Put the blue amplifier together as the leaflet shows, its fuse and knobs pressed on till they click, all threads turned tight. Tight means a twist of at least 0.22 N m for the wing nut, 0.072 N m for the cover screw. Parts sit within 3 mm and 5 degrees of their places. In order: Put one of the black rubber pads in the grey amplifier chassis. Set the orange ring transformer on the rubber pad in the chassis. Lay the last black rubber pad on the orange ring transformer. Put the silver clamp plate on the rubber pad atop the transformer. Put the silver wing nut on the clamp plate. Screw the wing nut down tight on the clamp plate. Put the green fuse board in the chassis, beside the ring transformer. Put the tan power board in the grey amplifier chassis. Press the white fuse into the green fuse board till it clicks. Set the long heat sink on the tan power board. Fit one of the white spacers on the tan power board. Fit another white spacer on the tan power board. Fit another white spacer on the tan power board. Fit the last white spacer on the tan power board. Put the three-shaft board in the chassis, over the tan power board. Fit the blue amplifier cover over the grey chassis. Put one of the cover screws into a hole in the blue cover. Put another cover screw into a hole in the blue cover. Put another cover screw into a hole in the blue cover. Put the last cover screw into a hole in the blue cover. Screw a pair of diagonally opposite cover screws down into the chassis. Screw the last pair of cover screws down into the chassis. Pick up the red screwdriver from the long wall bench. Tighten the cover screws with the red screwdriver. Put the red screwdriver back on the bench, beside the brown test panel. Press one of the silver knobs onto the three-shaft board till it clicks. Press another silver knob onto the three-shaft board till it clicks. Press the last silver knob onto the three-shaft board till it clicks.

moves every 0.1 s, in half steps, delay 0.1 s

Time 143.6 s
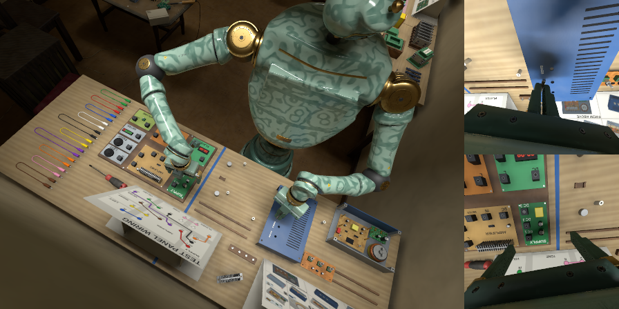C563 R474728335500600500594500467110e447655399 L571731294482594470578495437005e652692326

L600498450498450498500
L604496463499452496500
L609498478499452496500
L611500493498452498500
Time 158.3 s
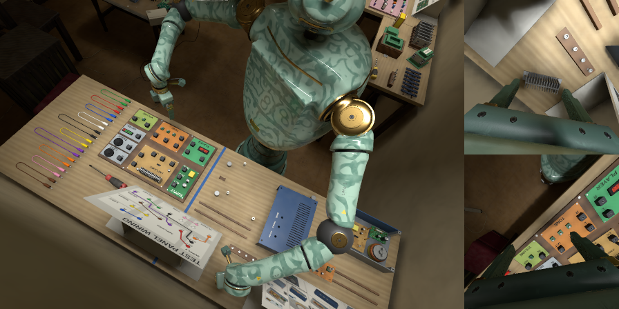C563 R448728415500600500553500415110e466655482 L523745246500600500599500512084e585662271

L502514498
L502528498
L502530500500502500500
L500526502
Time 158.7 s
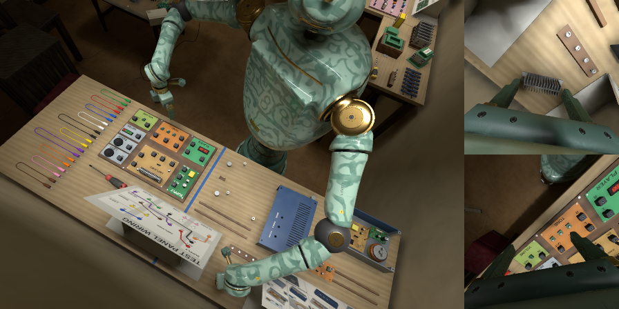C563 R448728415500600500553500415110e466655482 L523749245500600500599500512084e583664273

L502518500
L500512500
L500506500
hold
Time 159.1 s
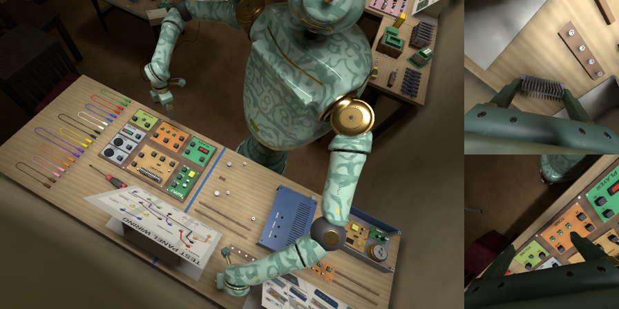C563 R448728415500600500553500415110e466655482 L523752245500600500599500511084e582666274

hold
L502498500500500500460
L502498500500500500460
L500500500500500500460
L500500500500500500490
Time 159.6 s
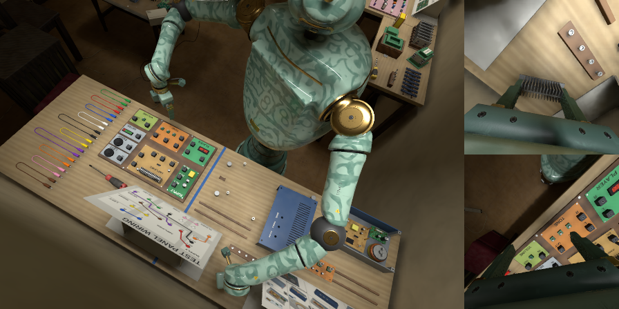C563 R448728415500600500553500415110e466655482 L523752245500600500599500511071e582666274

L500500500500500500490
L500500500500500500490
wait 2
L502498500
L502490500
L500480500
L500462502500512500500
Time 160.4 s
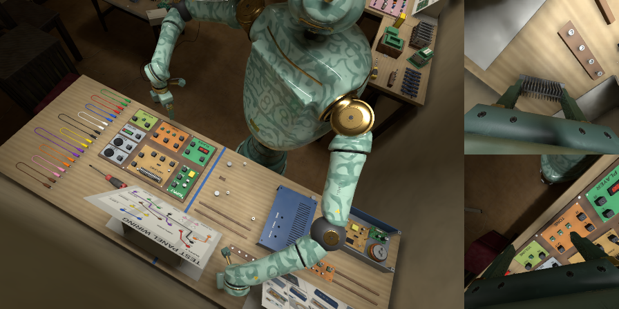C563 R448728415500600500553500415110e466655482 L523751245500600500599500511071e583665273

L501444506500528500500e521468483
L509428518500544500500e534458477
L517422533500556500500
L529438556500562498500
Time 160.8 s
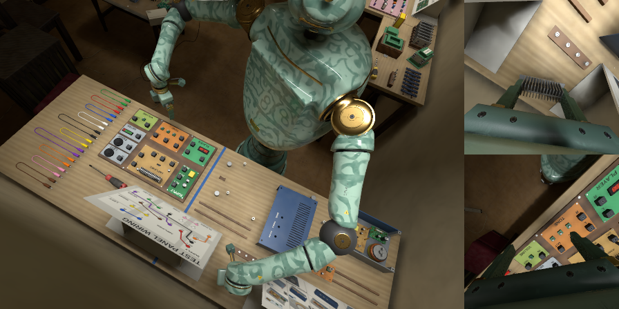C563 R448728415500600500553500415110e466655482 L524739248500600499599500487071e590657269

L538458573502566498500
L545478583502566498500
L544488585502564498500
L543496582502560498500
